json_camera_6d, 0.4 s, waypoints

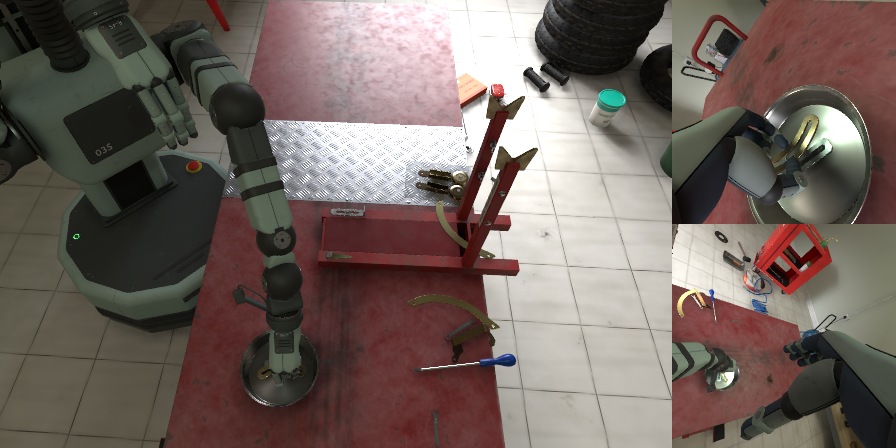R -208 -139 590, 0 56 83, 67 62 -42, 81, tips 13 -10 103, 18 89 104, 3 90 105, -11 90 102. L -102 274 921, 0 55 83, -4 -83 55, 8, tips 15 -24 91, 15 -52 92, 5 -37 54, -8 -35 49. Camera 945, 0 -56 -83
{"right": {"position": [-0.208, -0.139, 0.590], "rotation": [0.744, -0.552, 0.376, 0.668, 0.617, -0.416], "gripper": 0.081, "thumb": [0.013, -0.010, 0.103], "index": [0.018, 0.089, 0.104], "middle": [0.003, 0.090, 0.105], "ring": [-0.011, 0.090, 0.102]}, "left": {"position": [-0.102, 0.274, 0.921], "rotation": [-0.999, 0.032, -0.021, -0.038, -0.832, 0.553], "gripper": 0.008, "thumb": [0.015, -0.024, 0.091], "index": [0.015, -0.052, 0.092], "middle": [0.005, -0.037, 0.054], "ring": [-0.008, -0.035, 0.049]}}

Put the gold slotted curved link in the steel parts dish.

{"right": {"position": [-0.208, -0.139, 0.590], "rotation": [0.744, -0.552, 0.376, 0.668, 0.617, -0.415], "gripper": 0.081, "thumb": [0.013, -0.010, 0.103], "index": [0.018, 0.089, 0.104], "middle": [0.003, 0.090, 0.105], "ring": [-0.011, 0.090, 0.102]}, "left": {"position": [-0.101, 0.276, 0.925], "rotation": [-0.999, 0.032, -0.019, -0.037, -0.830, 0.556], "gripper": 0.000, "thumb": [0.014, -0.027, 0.090], "index": [0.015, -0.048, 0.090], "middle": [0.005, -0.037, 0.054], "ring": [-0.008, -0.036, 0.048]}}
